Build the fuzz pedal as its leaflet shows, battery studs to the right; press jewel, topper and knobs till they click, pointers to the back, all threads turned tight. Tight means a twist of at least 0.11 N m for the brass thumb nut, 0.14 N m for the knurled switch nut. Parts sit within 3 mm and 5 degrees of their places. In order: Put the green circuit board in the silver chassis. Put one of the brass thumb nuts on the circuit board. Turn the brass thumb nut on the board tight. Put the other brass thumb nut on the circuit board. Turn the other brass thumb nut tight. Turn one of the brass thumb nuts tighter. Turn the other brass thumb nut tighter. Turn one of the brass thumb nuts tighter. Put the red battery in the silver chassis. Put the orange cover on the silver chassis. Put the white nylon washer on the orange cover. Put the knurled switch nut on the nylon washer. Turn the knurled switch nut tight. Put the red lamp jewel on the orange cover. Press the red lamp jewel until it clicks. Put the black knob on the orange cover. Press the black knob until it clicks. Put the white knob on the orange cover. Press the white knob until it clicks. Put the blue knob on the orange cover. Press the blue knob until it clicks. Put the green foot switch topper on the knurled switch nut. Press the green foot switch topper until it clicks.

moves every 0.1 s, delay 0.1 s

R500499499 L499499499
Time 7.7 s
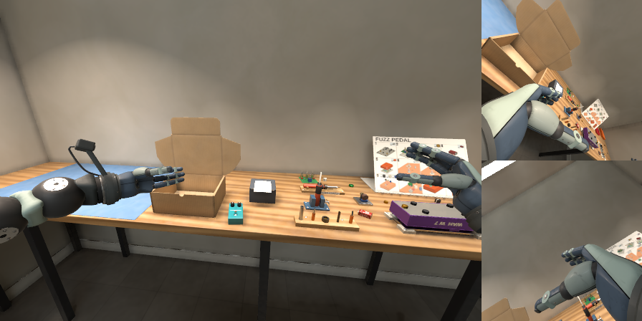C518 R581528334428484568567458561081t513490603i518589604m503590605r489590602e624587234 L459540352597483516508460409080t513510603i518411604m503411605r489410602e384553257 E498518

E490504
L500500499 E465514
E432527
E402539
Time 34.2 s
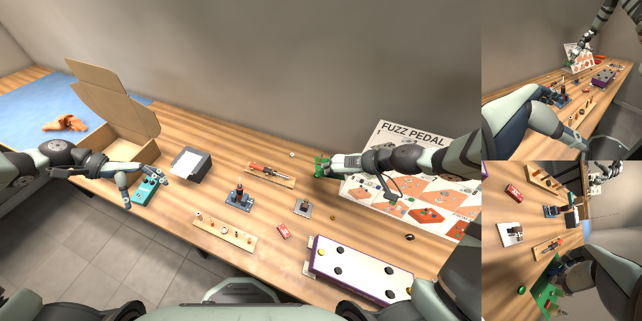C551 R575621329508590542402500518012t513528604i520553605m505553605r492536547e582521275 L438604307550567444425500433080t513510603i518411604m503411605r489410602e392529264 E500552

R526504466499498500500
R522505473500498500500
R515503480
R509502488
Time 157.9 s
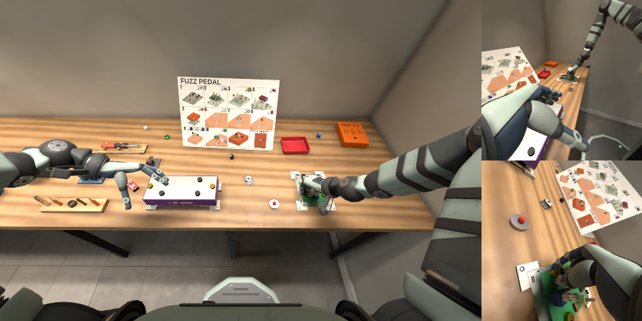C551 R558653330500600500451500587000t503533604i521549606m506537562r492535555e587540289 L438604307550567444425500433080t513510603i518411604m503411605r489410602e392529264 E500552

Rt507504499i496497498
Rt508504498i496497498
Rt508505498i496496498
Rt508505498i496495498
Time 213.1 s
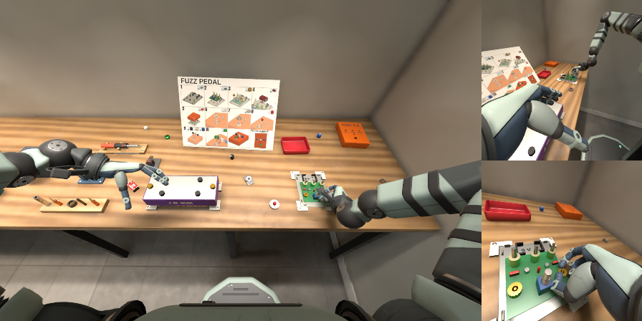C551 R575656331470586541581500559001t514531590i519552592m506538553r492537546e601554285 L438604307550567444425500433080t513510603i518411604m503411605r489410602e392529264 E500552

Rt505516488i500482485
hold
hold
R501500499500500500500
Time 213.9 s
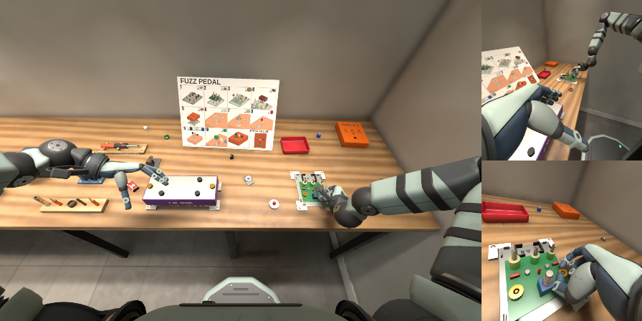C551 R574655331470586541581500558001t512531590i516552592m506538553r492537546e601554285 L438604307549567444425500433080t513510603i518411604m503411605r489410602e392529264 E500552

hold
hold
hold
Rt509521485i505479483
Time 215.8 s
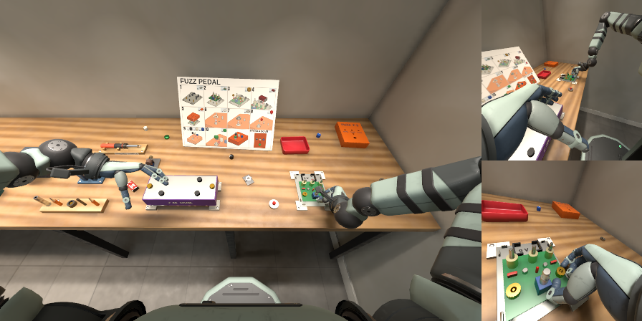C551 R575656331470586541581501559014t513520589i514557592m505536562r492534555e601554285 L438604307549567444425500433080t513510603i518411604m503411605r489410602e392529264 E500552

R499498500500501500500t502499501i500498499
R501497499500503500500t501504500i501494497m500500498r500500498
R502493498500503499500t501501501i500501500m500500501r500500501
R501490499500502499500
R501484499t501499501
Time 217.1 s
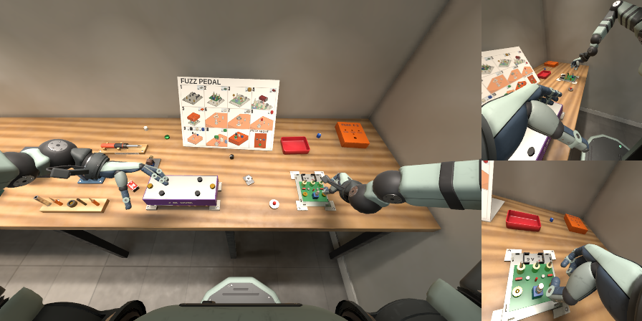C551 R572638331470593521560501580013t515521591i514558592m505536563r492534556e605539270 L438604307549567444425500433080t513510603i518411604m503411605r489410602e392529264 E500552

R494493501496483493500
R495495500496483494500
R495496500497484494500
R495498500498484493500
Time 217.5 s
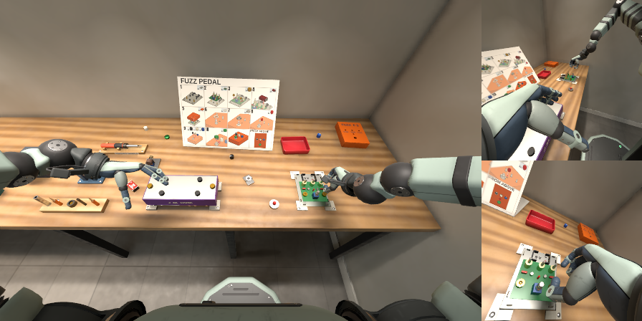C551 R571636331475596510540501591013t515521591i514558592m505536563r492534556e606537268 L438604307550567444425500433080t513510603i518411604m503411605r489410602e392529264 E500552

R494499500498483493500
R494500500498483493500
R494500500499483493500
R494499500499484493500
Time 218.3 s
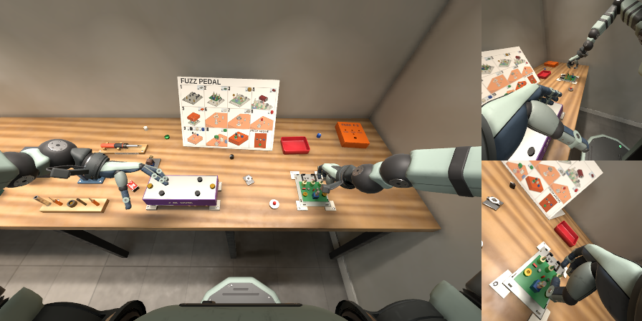C551 R566635331495600499490501600013t515521591i514558592m505536563r492534556e602535271 L438604307550567444425500433080t513510603i518411604m503411605r489410602e392529264 E500552

R495501499501484493500e499502503
R494502499502484494500e501504503
R494505499503484494500
R495509499503483493500
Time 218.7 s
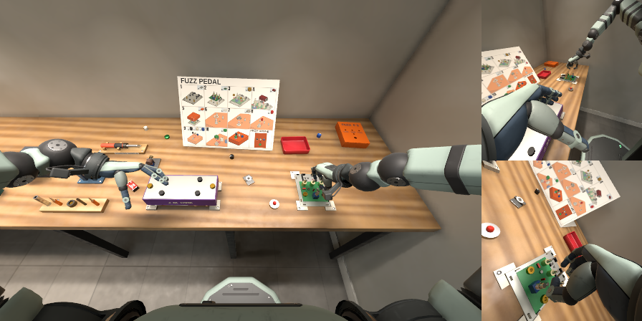C551 R563637331507600502464501593013t515521591i514558592m505536563r492534556e602536272 L438604307549567444425500433080t513510603i518411604m503411605r489410602e392529264 E500552

R495512498503483493500
R495514498503483494500
R495516498504484495500
R495516498504485495500
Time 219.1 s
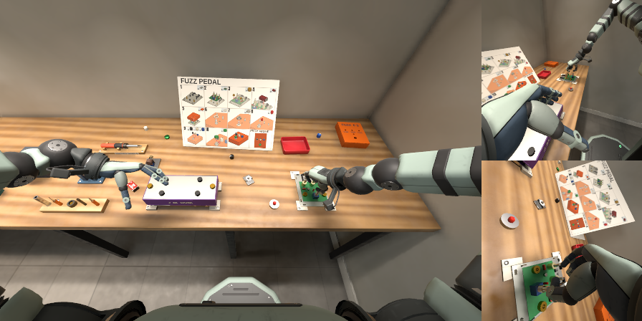C551 R561642331514599508443501582013t515521591i514558592m505536563r492534556e601540276 L438604307550567444425500433080t513510603i518411604m503411605r489410602e392529264 E500552

R496514498504486495500
R497511499504488496500
R498508499503492498500
R499505498502495499500
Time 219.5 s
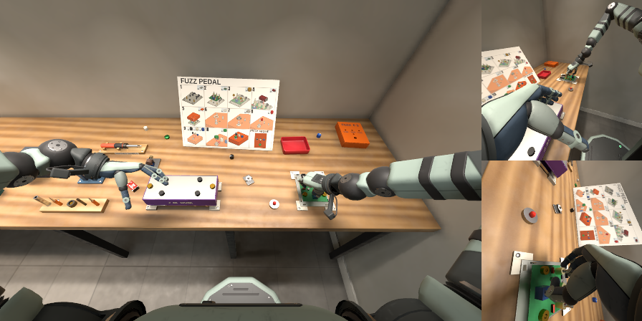C551 R560648331518597517429501570013t515521591i514558592m505536563r492534556e601544279 L438604307550567444425500433080t513510603i518411604m503411605r489410602e392529264 E500552

hold
R500500499
hold
hold
R499508499500498501500
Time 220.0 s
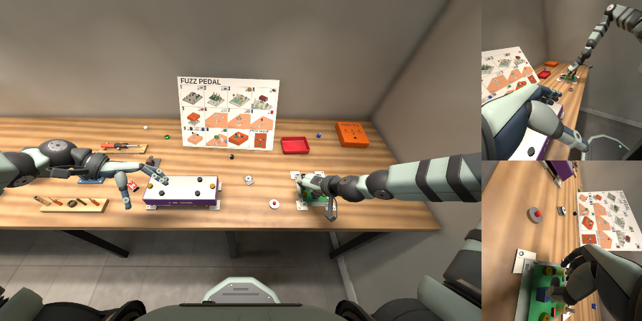C551 R559649331518596519427501568013t515521591i514558592m505536563r492534556e601544280 L438604307549567444425500433080t513510603i518411604m503411605r489410602e392529264 E500552

R499515498500497501500
R500516499
R500513499500499500500
R500507499t499500500
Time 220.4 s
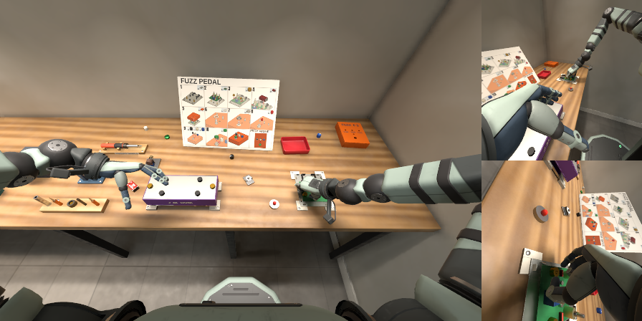C551 R559656331517597519425500566013t515521590i514558592m505536563r492534556e601550283 L438604307549567444425500433080t513510603i518411604m503411605r489410602e392529264 E500552

hold
hold
Rt499502500i500498500
Rt500505500i501495500
hold
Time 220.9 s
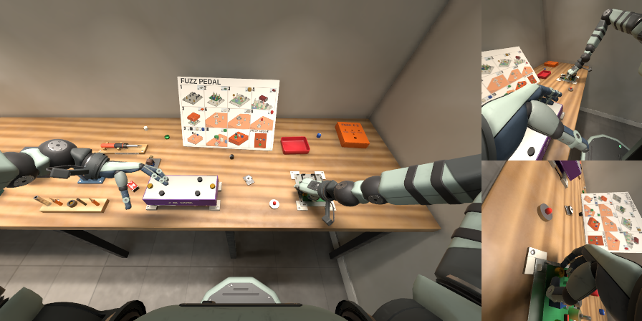C551 R559656331517597519425500566011t515522591i515556592m505536563r492534556e601550283 L438604307550567444425500433080t513510603i518411604m503411605r489410602e392529264 E500552

Ri501495500
Rt499498500i500495500
Rt499499499i500498499
Rt500507496i501492495m500500498r500500498
R501500499t501516493i503486491m500500497
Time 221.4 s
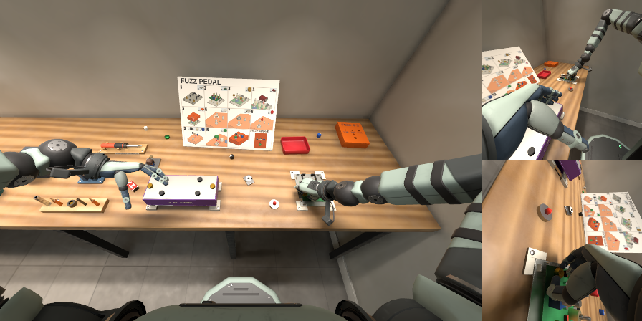C551 R559656331517597519425500566005t515526589i515550591m505536562r492534555e601550283 L438604307550567444425500433080t513510603i518411604m503411605r489410602e392529264 E500552

Rt502520489i504482487r500500497
Rm500500497
Rt501518490i504482488r500500498
Rt501514494i503485492m500500497r500500498
Rt500509496i502489494m500500497r500500498
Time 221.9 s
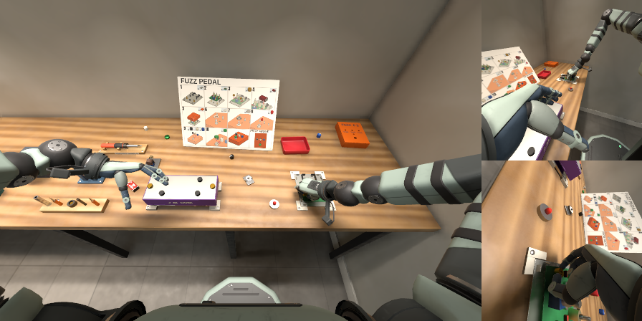C551 R559656331517597519425500566004t515527590i515551591m505536558r492534552e601550283 L438604307550567444425500433080t513510603i518411604m503411605r489410602e392529264 E500552

Rt500510495i502488493r500500498
Rm500500497r500500498
Rt501512494i503487492r500500498
Rt501514493i503485491r500501498
Rt502516491i504483489m500501499r500501498
Rt501518490i504481487
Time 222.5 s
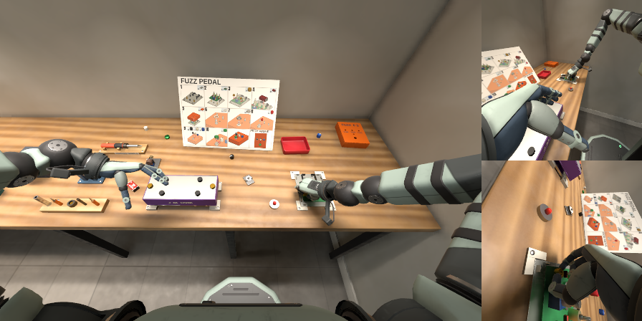C551 R559656331517597519425500566005t515527590i515551592m505537553r492536547e601550283 L438604307550567444425500433080t513510603i518411604m503411605r489410602e392529264 E500552

Rt501520488i504480485m500501499r500501499
Rt502520488
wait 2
R501500499500505500500
R501500499500511500500
R501500500500513500500
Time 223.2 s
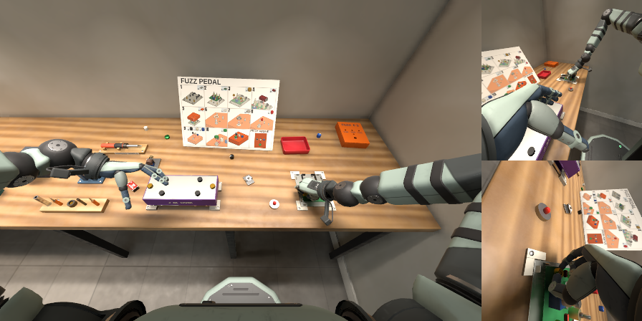C551 R559656331519597518430500572005t515527590i516551592m505538553r492536547e601550283 L438604307550567444425500433080t513510603i518411604m503411605r489410602e392529264 E500552

R501500500500513500500
R501500500500514500500
R501500500500514500500e494501506
R502500499501513500500
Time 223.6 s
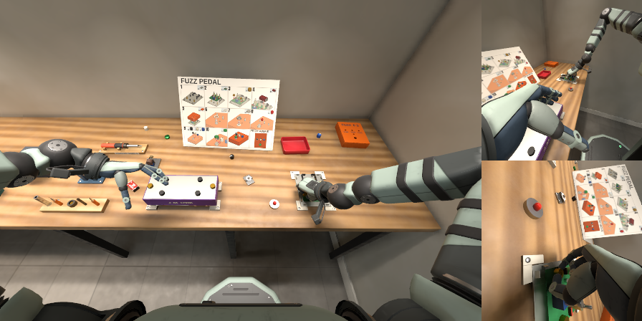C551 R559656331522597513446501584005t514527590i516550592m505538553r492536547e598549286 L438604307550567444425500433080t513510603i518411604m503411605r489410602e393529264 E500552

R502500499501514500500
R502500499500514500500t503518489i503482487
R502500499500513500500t504520488i504480486
R502500499500513500500t504520487
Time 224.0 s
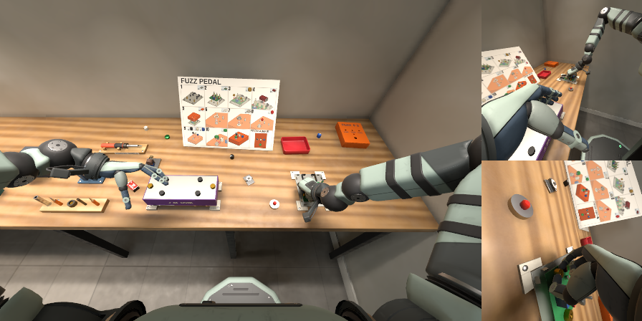C551 R559656331524597509464500593004t514527590i516550592m505538553r492536547e594549289 L438604307550567444425500433080t513510603i518411604m503411605r489410602e393529264 E500552

R502500499499513500500
R502500499500508500500
hold
hold
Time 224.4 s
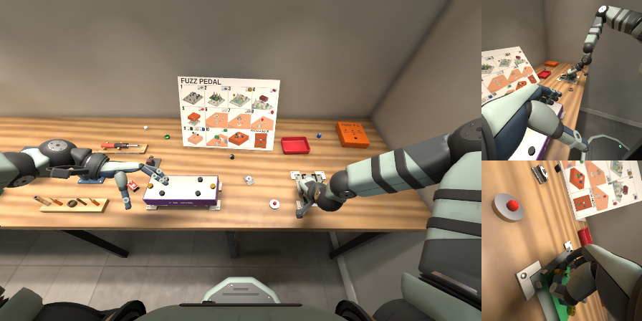C551 R559656331525597506476500597005t513527590i515550592m505538553r492536547e589548292 L438604307550567444425500433080t513510603i518411604m503411605r489410602e393529264 E500552

Rt504516491i503484490
Rt501506497i501494497
Rt500499500i499500500
Ri500501500
Rt500499500
Rt500498500i500502500
Rt499496500i499504500
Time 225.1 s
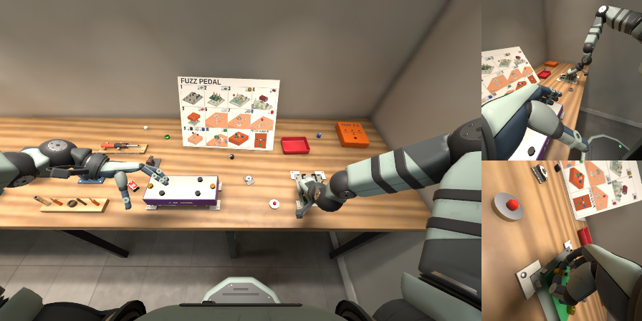C551 R559656331525597506476500597007t513525590i516551591m505538553r492536547e589548292 L438604307550567444425500433080t513510603i518411604m503411605r489410602e393529264 E500552

Rt500496500i499506500m500499503r500499502
Ri499507500m500499506r500498505
Rt501500500i498506501m500499506r500498505
R501501499499499500500i498505501m500500505r500499505
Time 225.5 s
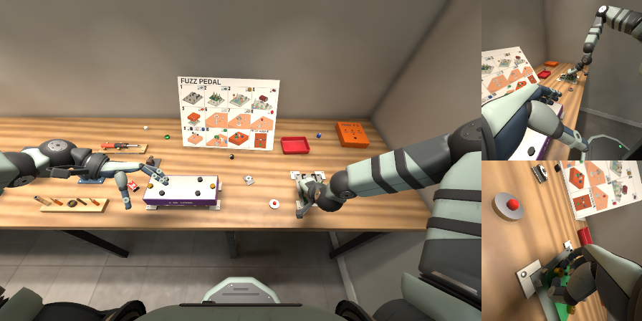C551 R559656331525597506475500597012t513521590i515556590m505536558r492534551e589548292 L438604307550567444425500433080t513510603i518411604m503411605r489410602e392529264 E500552

R501501499499494500500m500500504r500500504
R501501500500488500500i499504502
R502500500500484501500
R501500499500483501500i499502501
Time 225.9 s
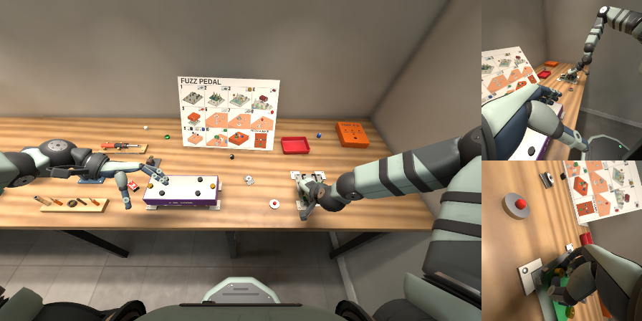C551 R559656331523597510458501591013t514522590i514559592m505536562r492534555e594549289 L438604307550567444425500433080t513510603i518411604m503411605r489410602e392529264 E500552

R500500499500484500500i499501501
R500499500500484500500i500498500
R500499500500483501500i500497500
R500499499500484501500
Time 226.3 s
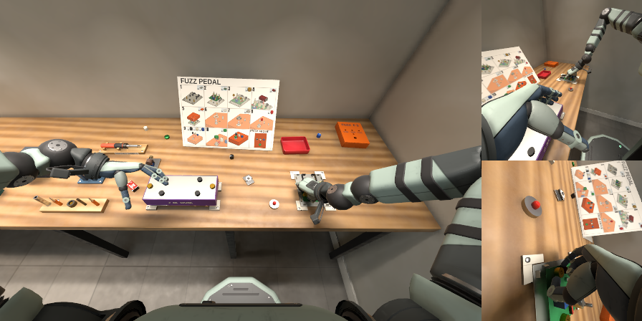C551 R559656331520597515439501580012t514522590i514558592m505536562r492534555e599549285 L438604307550567444425500433080t513510603i518411604m503411605r489410602e392529264 E500552

R500499499500484500500i500498499
R500500499500485500500
R500500499500491500500
Re504503498
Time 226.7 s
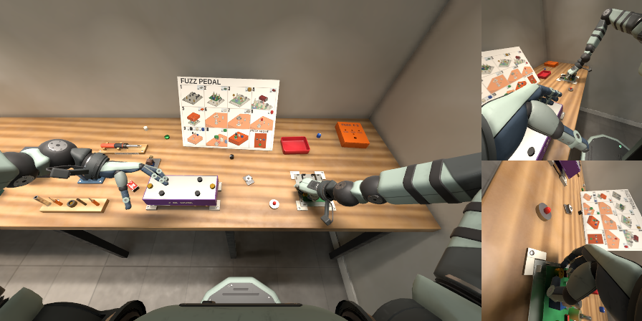C551 R559656331517597519425501566012t515522590i514557591m505536562r492534555e601550283 L438604307550567444425500433080t513510603i518411604m503411605r489410602e392529264 E500552

hold
R501499500500500501500
hold
R500500499
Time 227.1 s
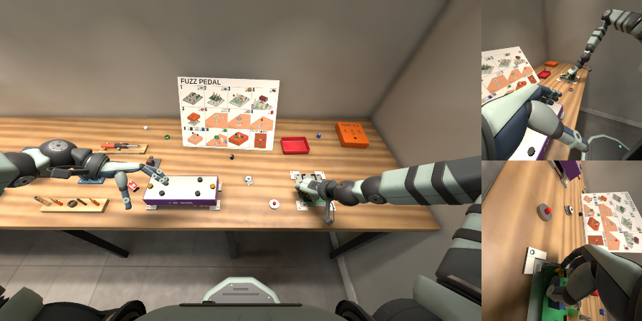C551 R559656331517597519425500566012t515522590i514557591m505536562r492534555e602551282 L438605307549567444425500433080t513510603i518411604m503411605r489410602e392529264 E500552

R500500499t499499500i500498500
Ri500495500
hold
Ri501495500
Ri501495500
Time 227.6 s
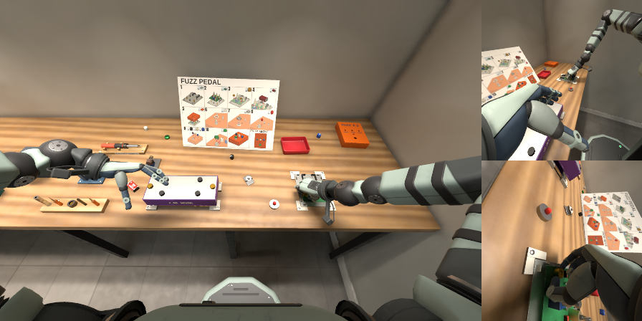C551 R559656331517597519425500566010t515521590i515552592m505536562r492534555e602551282 L438605307550567444425500433080t513510603i518411604m503411605r489410602e392529264 E500552

Ri501495500
Rt500503499i500498498
Rt500511497i501492495m500500498r500500498
Rt501518493i503486490m500500497
Rt502520490i505481487r500500498
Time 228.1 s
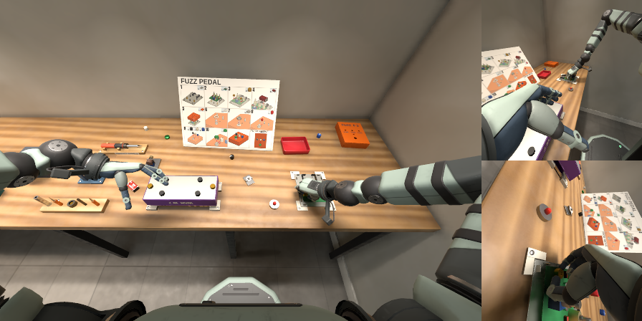C551 R559656331517597519425500566005t515525590i515550591m505536561r492534554e602551282 L438605307550567444425500433080t513510603i518411604m503411605r489410602e392529264 E500552

Ri504481486m500500497r500500498
Rt502520489i505479485r500500498
Rt502520488m500500497r500500498
Rr500500498
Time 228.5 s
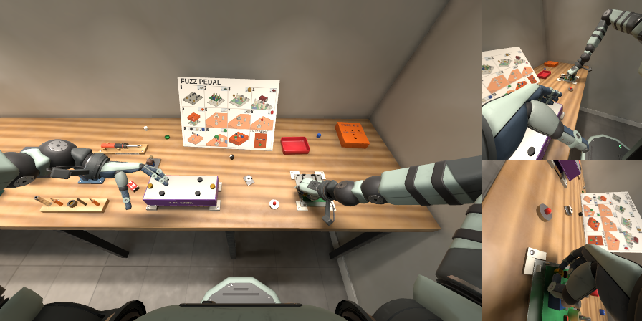C551 R559656331517597519425500566004t516527590i515550592m505536557r492534552e602551282 L438605307550567444425500433080t513510603i518411604m503411605r489410602e392529264 E500552

hold
R501500499500501500500i505478484m500500498r500500498
R501500499500505500500
R501501499500510500500
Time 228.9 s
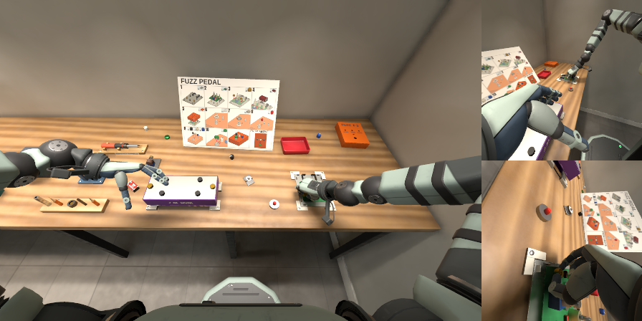C551 R559656331517597518427500568004t515527590i515550592m505536554r492534549e602550283 L438605307550567444425500433080t513510603i518411604m503411605r489410602e392529264 E500552

R501501499500513500500m500501499r500501498
R502500499500514500500
R502500499500514500500
R502500499501514500500
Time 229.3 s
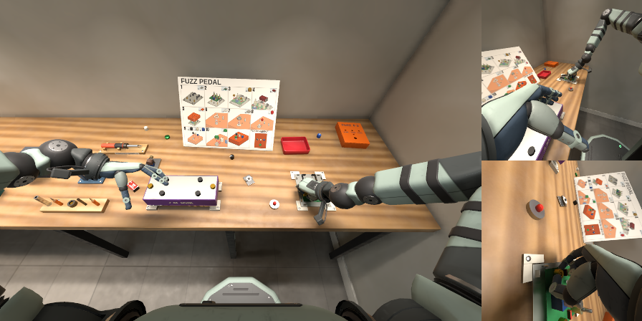C551 R559656331521597514444500583004t514526591i516550592m505537553r492535547e600550285 L438605307550567444425500433080t513510603i518411604m503411605r489410602e393529264 E500552

R502500499501513500500m500501499r499501499
R502500499500513500500
R502500499500514500500
R502500499500514500500
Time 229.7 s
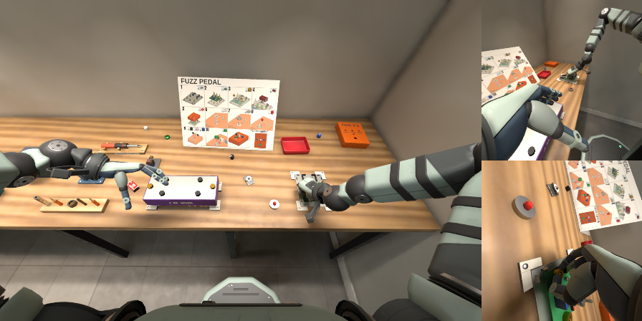C551 R559656331523597511459500591005t513526591i516549592m505538553r491536546e595549288 L438605307550567444425500433080t513510603i518411604m503411605r489410602e393529264 E500552

R502500498500514500500
R503500498500513500500
R503500498499508500500
hold
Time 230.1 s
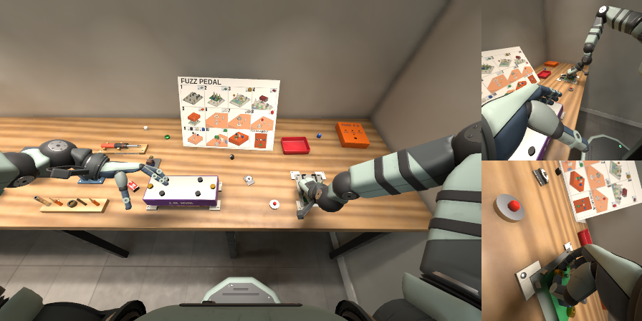C551 R559656331524597506475500597005t513526591i516549592m505538553r491536546e590548292 L438605307550567444425500433080t513510603i518411604m503411605r489410602e393529264 E500552

R503500498500501500500t505521486i504480484
hold
hold
R501500499500500500500
hold
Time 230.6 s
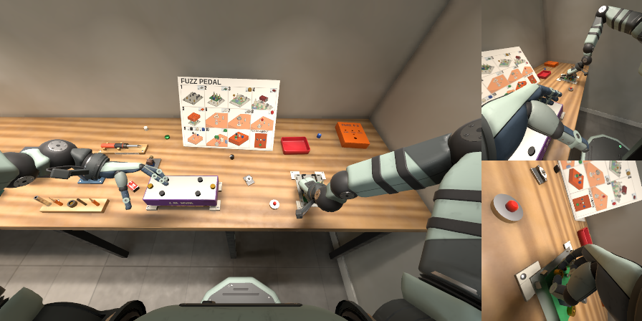C551 R559656331524597507475499597005t513526591i516549592m505538553r491536546e589548292 L438605307550567444425500433080t513510603i518411604m503411605r489410602e393529264 E500552

hold
hold
R501500499
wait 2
Rt506521486i504480485
Rt506521487
Rt503511494i501490494
Rt501500500i501500500
Rt500499500i501500500
Ri501501500
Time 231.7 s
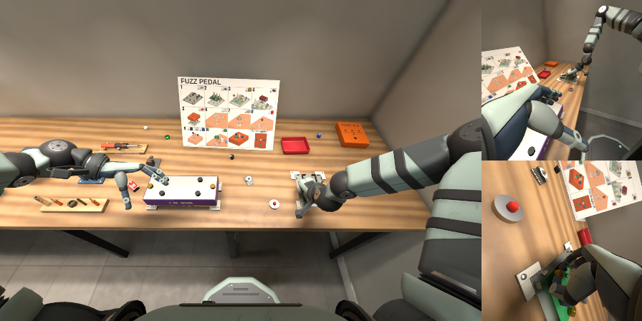C551 R559656331524597507475500597006t513525591i516550592m505538553r491536546e589548292 L438605307550567444425500433080t513510603i518411604m503411605r489410602e392529264 E500552

Rt500499500i500501500
Rt500498500i500502500
Rt499494500i499506500m500500501r500500501
Rt500495499i498508499m500499504r500499504
Rt501499499i498507499m500498506r501497505
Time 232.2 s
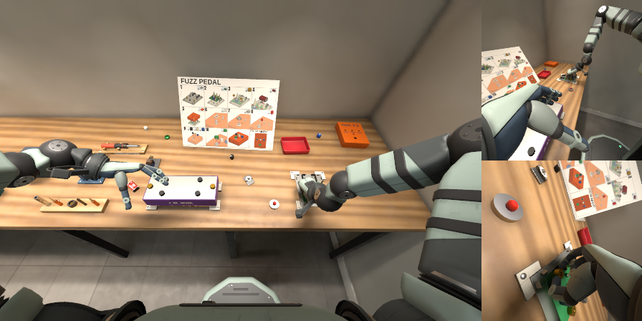C551 R559656331524597506475500597014t513520591i515555592m505538554r491536548e589548292 L438605307550567444425500433080t513510603i518411604m503411605r489410602e392529264 E500552

Rt501502500i498505500m500499506r501498506
Rt501502500m500500505r500499505
Rm500500504
Rr500500502
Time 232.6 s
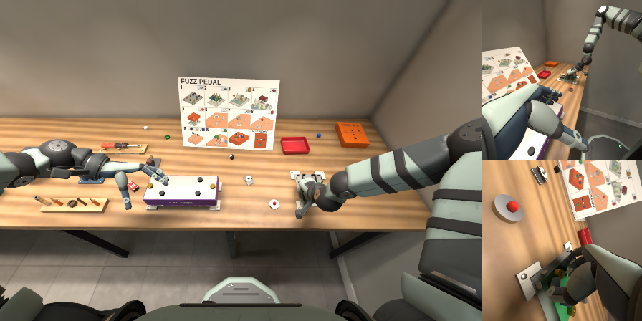C551 R559656331524597507475500597013t514522590i514558591m505537560r491533554e589548293 L438605307550567444425500433080t513510603i518411604m503411605r489410602e393529264 E500552

hold
Ri499502501
R502500499500496500500
R503500499499490500500i499501501
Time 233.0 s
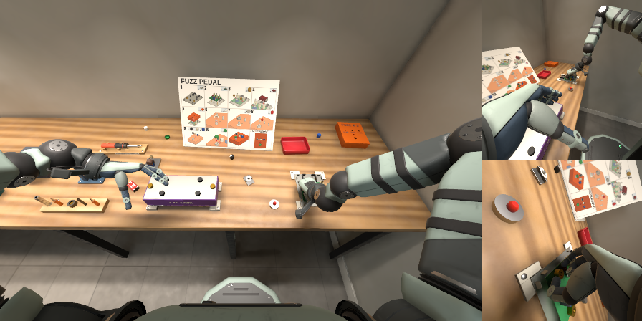C551 R559656331524597507473500596013t514522590i514558591m505536562r492533555e590548292 L438605307550567444425500433080t513510603i518411604m503411605r489410602e393529264 E500552

R503500498499486500500
R502500499500484500500i499500501
R501500499500484500500
R500500499500484500500i500498500
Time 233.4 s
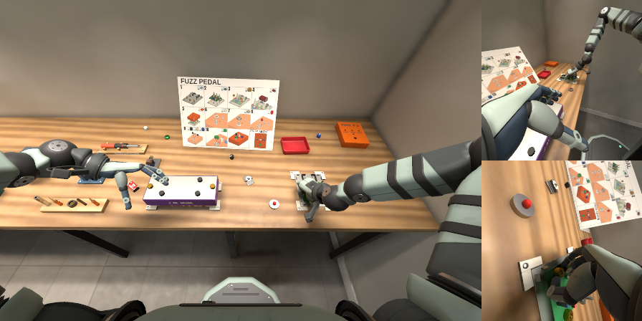C551 R559656331522597512450501586013t514522590i514558592m505536562r492533555e596549287 L438605307550567444425500433080t513510603i518411604m503411605r489410602e392529264 E500552

R500499499501484500500
R500499499500483501500
R500499499500483501500
R500500499500484500500
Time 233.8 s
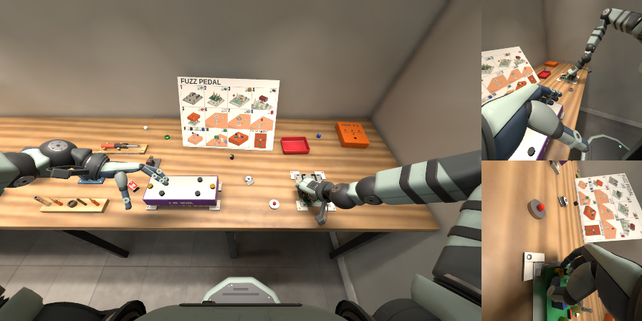C551 R559656331518597517432500573012t514522590i514557592m505536562r492533555e600550284 L438605307550567444425500433080t513510603i518411604m503411605r489410602e392529264 E500552

R500500499500489500500
R500499500500495500500
hold
Rt500501500
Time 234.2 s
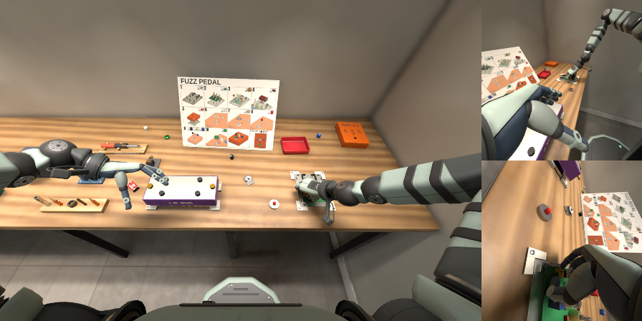C551 R559656331517597519425500566012t515522590i514557592m505536562r492533555e601550283 L438605307549567444425500433080t513510603i518411604m503411605r489410602e392529264 E500552

R501500499
Rt499501500
Rt499500500i500497500
Ri501495500
Ri501495500
Ri501494500
Ri500494500
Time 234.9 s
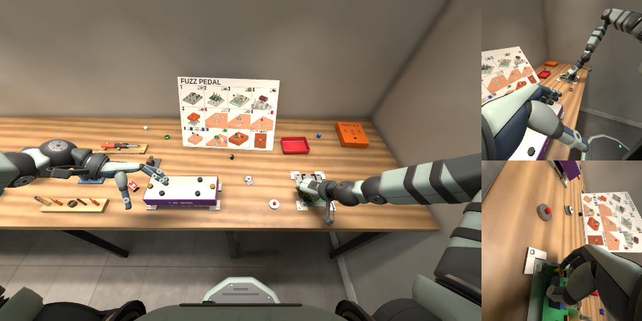C551 R559656331517597519425500566010t515522590i515552592m505536562r492533555e601550283 L438605307550567444425500433080t513510603i518411604m503411605r489410602e392529264 E500552

Rt500503499i500497498
Rt501511496i502492494m500500498r500501499
Rt501518492i503485489m500500497r500500497
Rt501520490i504481486
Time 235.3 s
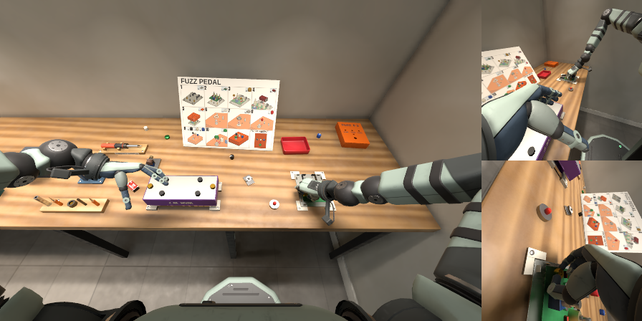C551 R559656331517597519425500566004t516526589i516550591m505536560r492534553e601550283 L438605307550567444425500433080t513510603i518411604m503411605r489410602e392529264 E500552

Rm500500497r500500498
Rt501520489i504479485r500500498
Rm500500497r500500498
Rr500500498
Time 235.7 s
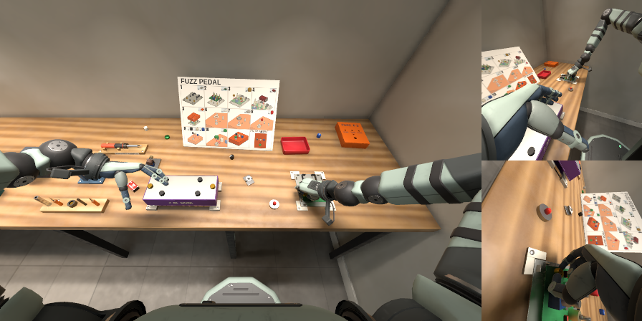C551 R559656331517597519425500566004t515527590i515550592m505537557r492534551e601550283 L438605307550567444425500433080t513510603i518411604m503411605r489410602e392529264 E500552

Rm500500497r500500498
hold
R501500500500501500500m500500498r500501498
R501500500500506500500
R501500500500511500500
